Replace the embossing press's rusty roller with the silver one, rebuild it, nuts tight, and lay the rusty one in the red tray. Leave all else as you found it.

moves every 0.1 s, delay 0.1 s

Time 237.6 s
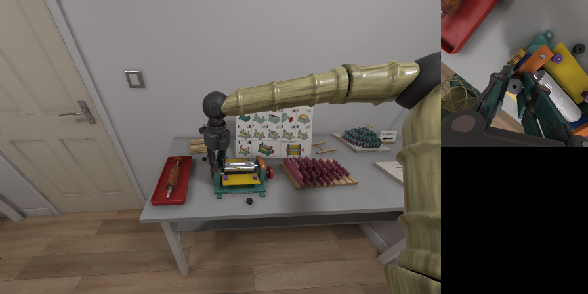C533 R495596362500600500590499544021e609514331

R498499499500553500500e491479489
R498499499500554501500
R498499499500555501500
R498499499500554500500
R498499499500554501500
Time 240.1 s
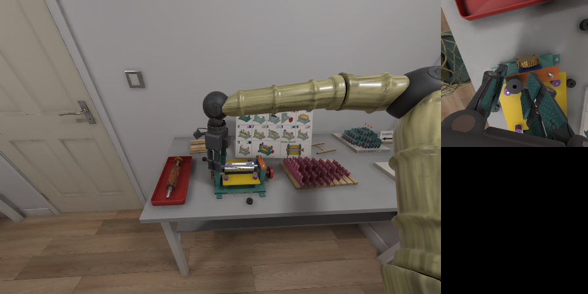C533 R495595362500600500534500594034e612523336

R500500500500448499500
R500500499500448500500
R500500499500449500500e503519507
R500500500500449500500
R500500501500449500500
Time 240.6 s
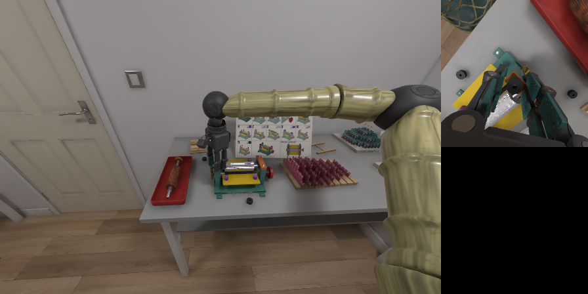C533 R495595361500600500439500579034e614534340

R499500500500449500500
R499500499500448499500e499518508
R499500500500448500500
R500501500500448500500
R500500500500448500500
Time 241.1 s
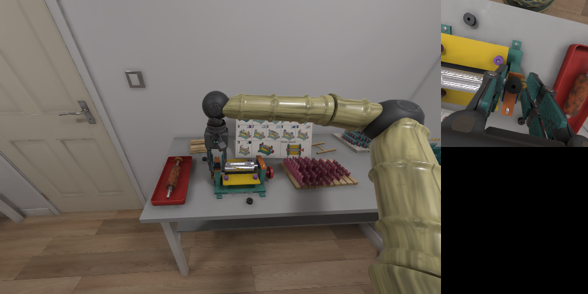C533 R495595361500600500400500493034e614543343

R500500500500448500500
R499500500500448500500e498517506
R500500499501459499466
R500500500501497500500
R499500500500534500500
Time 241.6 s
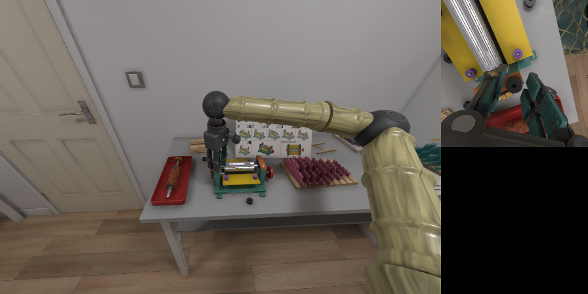C533 R495595361500600500447500415030e614550346

R499499499500550500500
R499499499500553500500e500487496
R499499499500553500500
R499499499500552500500
R499499499500551500500
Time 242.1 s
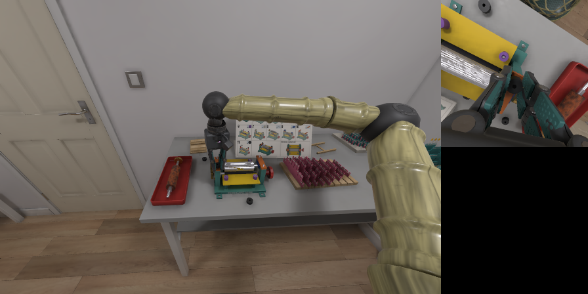C533 R495596362501600500400501494020e614542343

R499499499500552501500
R499499499500552501500e501486494
R499499499500551501500
R499499499500552501500
R499499499500553501500
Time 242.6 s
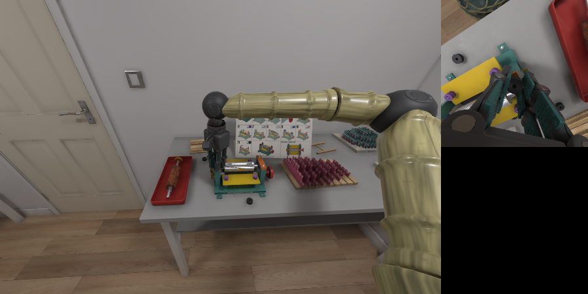C533 R495596362501600500432501573020e613534340

R499499499500552501500e499485493
R499499499500552501500
R499499499500552501500
R499499499500552500500
R499499499500552500500e496482492
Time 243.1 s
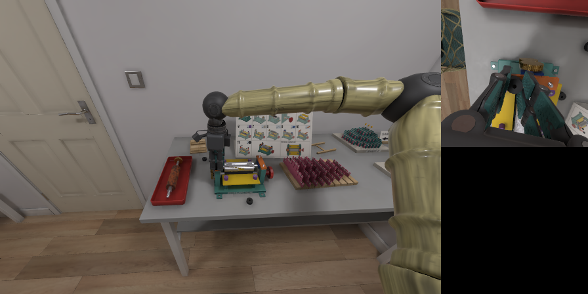C533 R495596362500600500526500597020e612524336

R498499499500552500500
R498499499500551500500
R498499499500552500500
R499499499500552500500e493479489
R499499499500554500500
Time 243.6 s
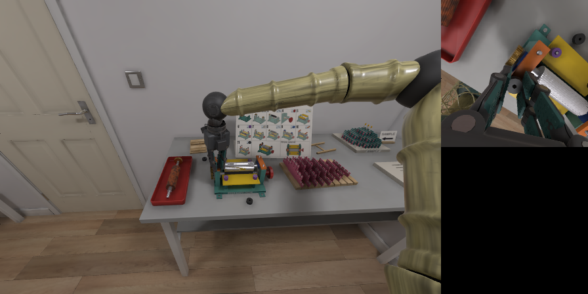C533 R495596362500600500598500522020e608511330

R498499499500554500500
R498499499500555500500
R498499499500554500500e487475485
R498499499500555500500
R498499499500549500500
